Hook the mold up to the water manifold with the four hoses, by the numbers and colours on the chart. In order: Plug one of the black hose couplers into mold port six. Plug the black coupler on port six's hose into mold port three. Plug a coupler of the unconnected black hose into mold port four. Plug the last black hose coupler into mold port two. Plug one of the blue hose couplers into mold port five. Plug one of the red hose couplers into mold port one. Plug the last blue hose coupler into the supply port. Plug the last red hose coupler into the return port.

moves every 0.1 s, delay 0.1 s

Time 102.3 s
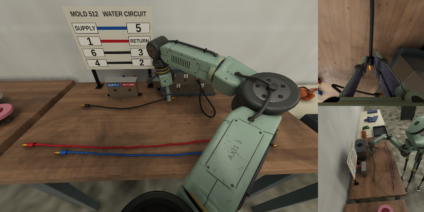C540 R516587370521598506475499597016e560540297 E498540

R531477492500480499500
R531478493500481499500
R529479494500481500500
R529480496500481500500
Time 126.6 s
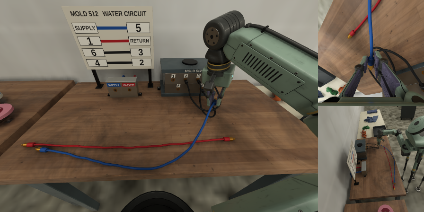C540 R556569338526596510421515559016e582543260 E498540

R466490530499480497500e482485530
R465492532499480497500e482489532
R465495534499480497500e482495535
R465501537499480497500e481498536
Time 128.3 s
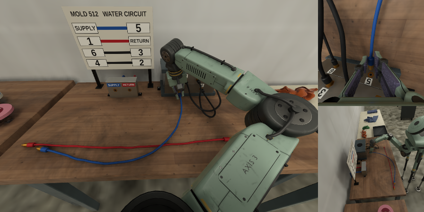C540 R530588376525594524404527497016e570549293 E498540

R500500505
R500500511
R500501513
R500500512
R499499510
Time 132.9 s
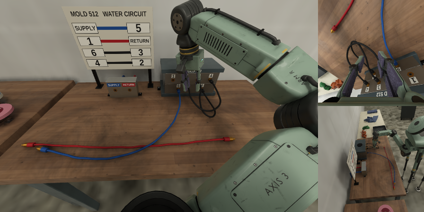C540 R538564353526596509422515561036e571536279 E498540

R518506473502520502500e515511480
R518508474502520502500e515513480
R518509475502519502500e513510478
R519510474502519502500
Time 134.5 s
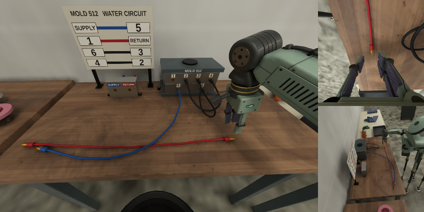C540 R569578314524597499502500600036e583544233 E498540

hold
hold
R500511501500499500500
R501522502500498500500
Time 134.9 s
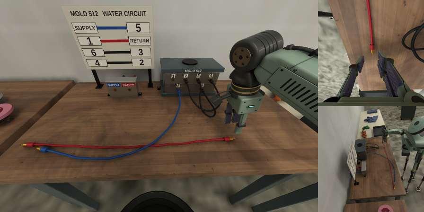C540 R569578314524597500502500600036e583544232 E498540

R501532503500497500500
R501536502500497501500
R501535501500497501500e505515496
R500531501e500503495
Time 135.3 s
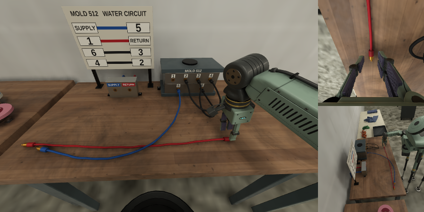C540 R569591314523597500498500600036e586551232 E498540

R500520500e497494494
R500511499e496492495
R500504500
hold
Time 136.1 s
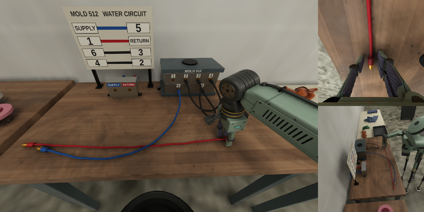C540 R569599315523597501497500600034e585550229 E498540

hold
hold
hold
hold
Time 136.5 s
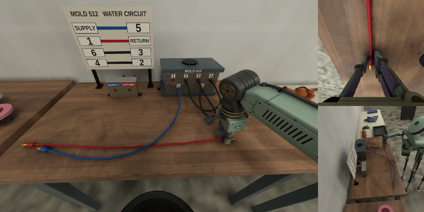C540 R569599315523597501497500600017e585550229 E498540

hold
hold
hold
R500491500
R500480501
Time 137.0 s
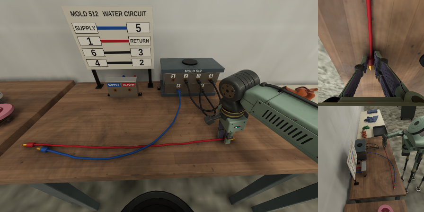C540 R569599314524597501497500600016e585550229 E498540

R498465507
R495455514e497487522
R492452521500498500500e499491534
R490454526500495500500e500494539
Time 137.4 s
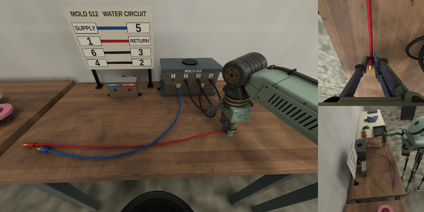C540 R569586317523597501497500600016e584546233 E498540

R487464527500489499500e498493536
R485473526500484499500e498498534
R483482525500481499500e498501530
R482486524500480500500
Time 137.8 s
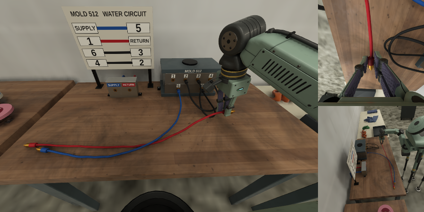C540 R563571328524597504483500599016e584544248 E498540

R481489523500480500500
R481491522500481500500
R481493523500480501500e494494518
R481495522500480501500e494494516
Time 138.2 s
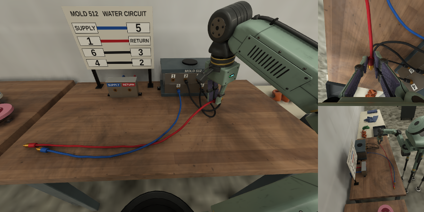C540 R556566337522597510456501590016e582544259 E498540

R481495521501480500500e495498517
R481497521501481500500e495502520
R481497521500481500500
R480497521500481500500
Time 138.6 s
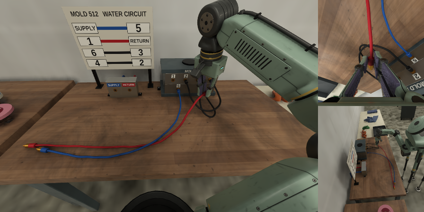C540 R548564346518597516433500574016e580542266 E498540

R480498520500481500500
R480499520500480500500
R479500521500480500500
R479501520500480501500e493504519
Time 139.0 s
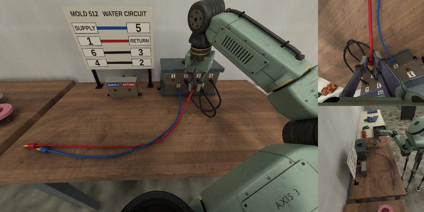C540 R540563355513597519415501553016e577544276 E498540

R478504520500480501500
R477506519501481500500
R476511518501481500500
R477515518500481500500
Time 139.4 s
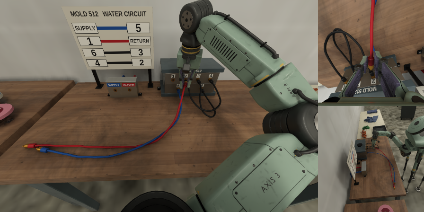C540 R531564363506597522404500527016e574546284 E498540

R482516520500481500500
R487515522500483500500e493510517
R493512520500490500500e494506512
R497507516500496500500
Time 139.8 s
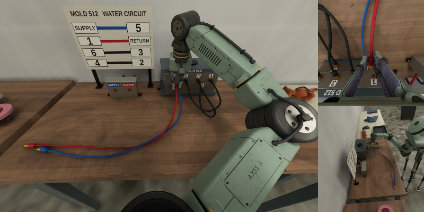C540 R523571371501597523400500501016e571551292 E498540

R499503509501499500500
hold
hold
hold
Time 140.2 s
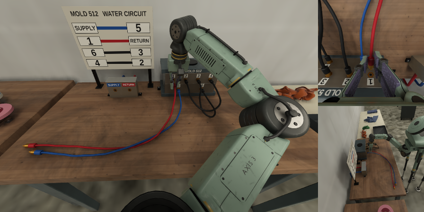C540 R522573376500597523400500497016e569552295 E498540

R500500505
R500500511499499500500
R500500514
R500500512500500500500
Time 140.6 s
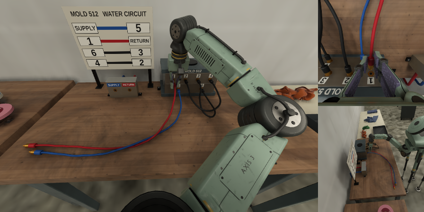C540 R522573378499597523400500497016e568552296 E498540

R500500510
R500499509
R500500508
R500499507
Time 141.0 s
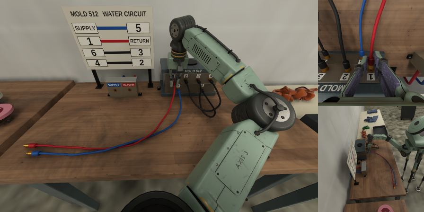C540 R522573382499597523400500496016e566552299 E498540

R500500508
R500500509501500500500
R500501509502500500500
R500501510
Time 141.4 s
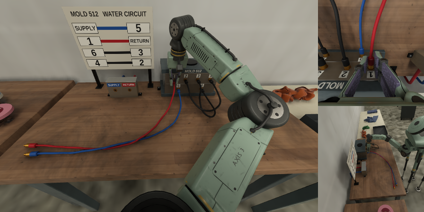C540 R522573385499598522400500496016e564552301 E498540

R500501509
hold
hold
hold
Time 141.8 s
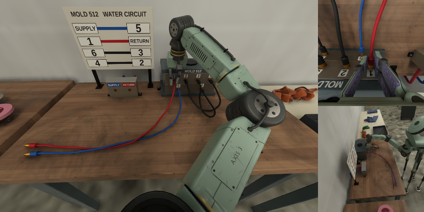C540 R522573386499598522400500496016e563552302 E498540

R500500503
R500500501e502497497
R500500499501501500500e502497496
R500500498
R500500498500500500500
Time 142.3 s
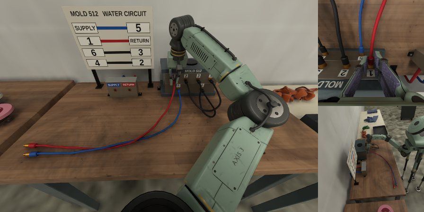C540 R522573386499597523400500497016e564551301 E498540

hold
hold
R500500498499500500519
hold
hold
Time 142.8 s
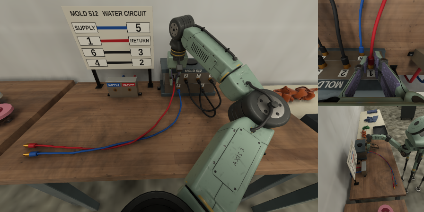C540 R522573385499597523400500497017e564551301 E498540

hold
hold
hold
R500499499
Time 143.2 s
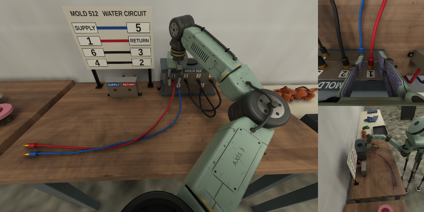C540 R522573385499597523400500497036e564551301 E498540

R498494493
R493488486500499500500
R480483476500496500500
R467483469500491500500e501491494
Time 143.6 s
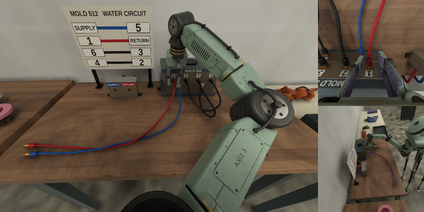C540 R520569381499597523400500496036e565550300 E498540

R457488465500487500500e499492497
R453493466500485500500e497496501
R451497468499483500500e494499506
R450499468499482500500e491499509
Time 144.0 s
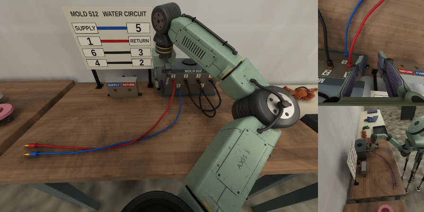C540 R503565367495597523403501478036e564548299 E498540

R449501468499481501500e489500512
R450502470500481501500e487501514
R449503470500480501500e483500516
R448504470500480500500e481500517
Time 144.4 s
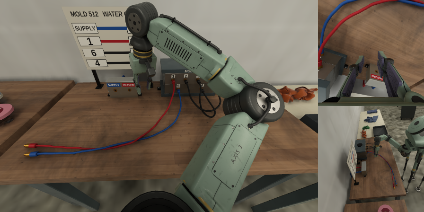C540 R482566354489597521412501452036e560547303 E498540

R449504470499480500500e479500518
R449504470499480501500e475500520
R451505471499480501500e474500519
R450506471500480501500e470499519
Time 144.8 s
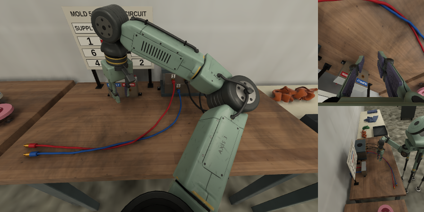C540 R461567342484597517429500430036e551547310 E498540

R450506472500480501500e467500519
R450506471500480501500e464500519
R450506471500480500500e461500518
R449506471500480500500e459500517
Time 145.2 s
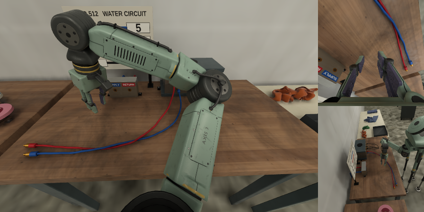C540 R441570330480597512452501413036e538546318 E498540

R449507471499480501500e456500515
R449507471499480501500e455501513
R449507471500481501500e453501510
R448507471500482501500e451500507
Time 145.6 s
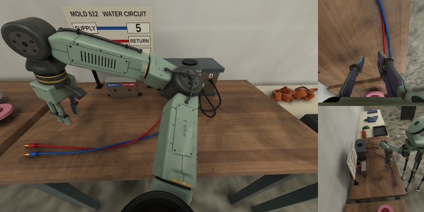C540 R419572318477597505478500402036e520546324 E498540

R450507472500483501500e451500504
R450507471500483501500e450502502
R454508473500485501500e453502499
R457508476500487501500
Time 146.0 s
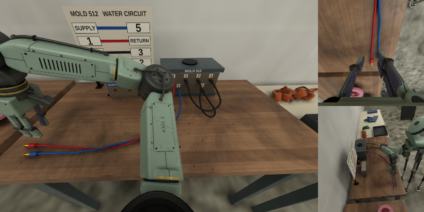C540 R399575306477597499503500400036e499546326 E498540

R469507483500492501500
R481505490
R492503496
hold
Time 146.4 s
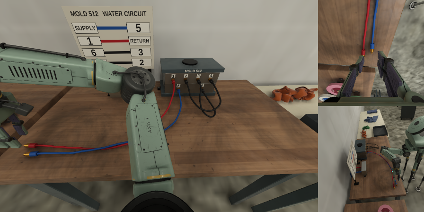C540 R387578300477597497512500401036e485547325 E498540

hold
hold
hold
R502510498500501500500
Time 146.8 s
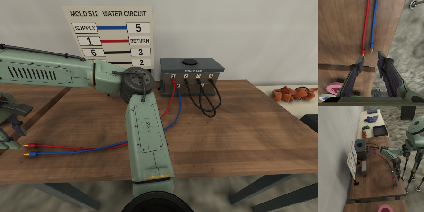C540 R387578300476597497512500401036e484547325 E498540

R504521496500502500500
R504532496500503500500e507510505
R503536497500503500500e506511505
R501536499500503500500e504513505
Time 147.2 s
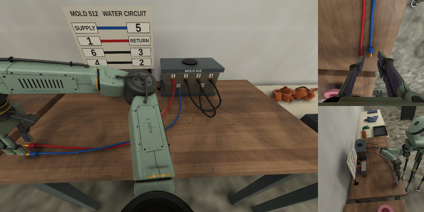C540 R388587299476597498509500400036e486550326 E498540

R501531500e502513505
R500521500
R500512499
hold
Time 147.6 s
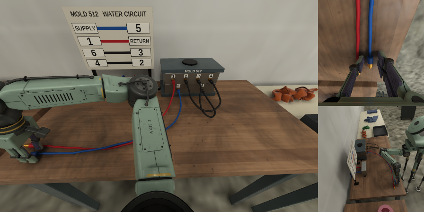C540 R389599298476597498507500400036e487555328 E498540

R500501500
R500501500500500500465
hold
hold
hold
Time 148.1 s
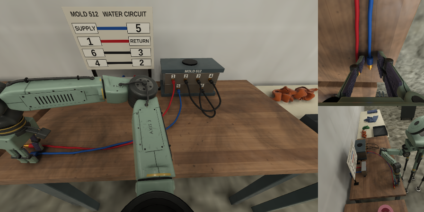C540 R389599298476597498507500400032e487556329 E498540

R500501501
hold
hold
hold
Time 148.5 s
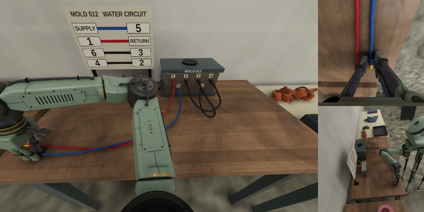C540 R389599298476597498507500400017e488556329 E498540

hold
hold
R501492502
R504482505500503500500
R510475514500509500500
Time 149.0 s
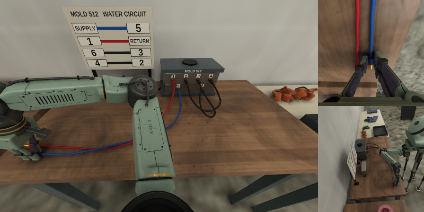C540 R389599298476597498507500400016e488555329 E498540

R517475523500516499500e519482496
R522479531500520499500
R524485532500520500500
R523492532500520500500
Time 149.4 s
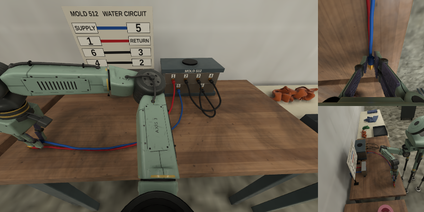C540 R395589307477597503488500401016e495549327 E498540

R522495532500520500500e521501501
R521496530500520499500e517508503
R522497530500521499500
R522498530500521499500
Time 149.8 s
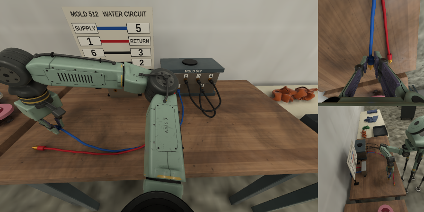C540 R404586320478597509460499408016e504550328 E498540

R522498530501521500500
R521499529501520500500
R520499528500520499500
R520499528500520499500e513493495
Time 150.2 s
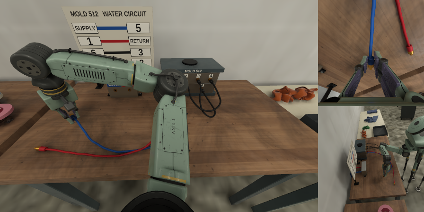C540 R413585332482597515435500424016e512549327 E498540

R521499529500520500500e514493495
R522500530500520500500e514495496
R521501530500520500500e511495496
R520501531500520500500e509497497
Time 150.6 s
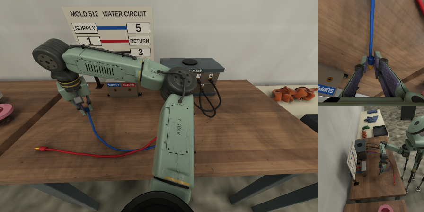C540 R422585344487597519416500446016e517547325 E498540

R521500532500520500500e507498497
R522501533500520499500e506498498
R522502535501520499500e505498498
R520503536501519500500e503499499
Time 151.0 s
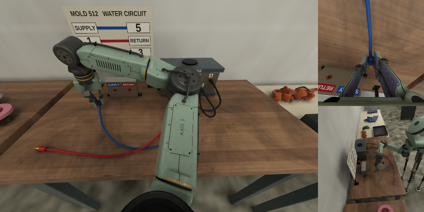C540 R430585357493597522404500472016e520546324 E498540

R518505534500517500500
R511505527500511500500
R505504519
R501502509501501500500
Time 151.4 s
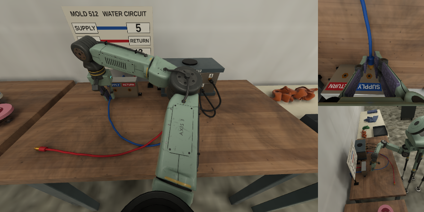C540 R438587371499597522400500495016e520547324 E498540

hold
hold
hold
R500500506
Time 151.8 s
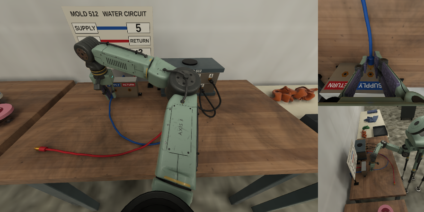C540 R438588373499597523400500496016e520547325 E498540

R501500511
R500500513
R499500512
R499499510
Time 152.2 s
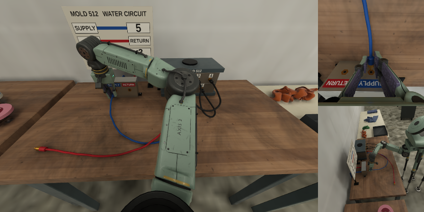C540 R438588377499597523400500496016e519548325 E498540

R500500509
R500500507
R500500506499500500500
R500500508500501500500
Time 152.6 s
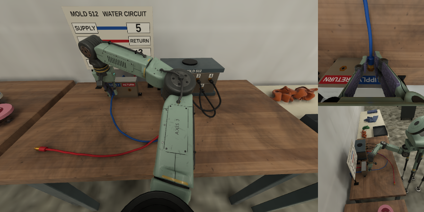C540 R438588380499597523400500496016e517549326 E498540

R500501509e496498500
R500501510502500500500
R500501511
R500501509
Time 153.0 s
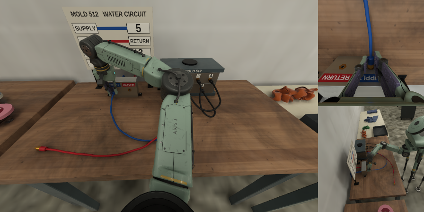C540 R438588383499597522400500496016e515549327 E498540

hold
hold
R500501505
R500501502
R500500500
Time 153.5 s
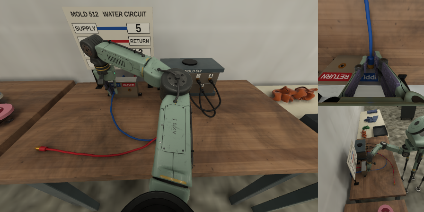C540 R438588383499598522400500496016e515549327 E498540

R500500498500500500500
hold
R500500498
hold
